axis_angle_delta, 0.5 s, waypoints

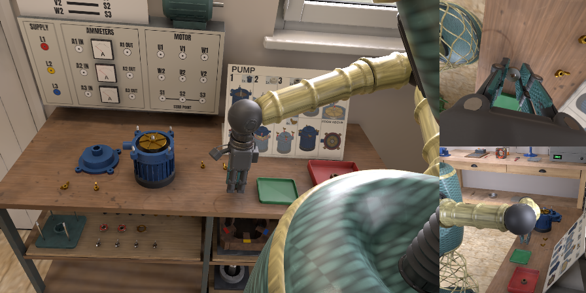R 560 -87 40, 0 0 -100, 94 -35 0, 24. Base. Camera -17 257 693, 71 -35 -62, -38 -92 7

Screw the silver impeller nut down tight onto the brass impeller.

position: 2.2 2.9 8.8; rotation: 0.32 -0.40 0.86 0.5; gripper: 0.1
base: 0.0 0.0 0.0
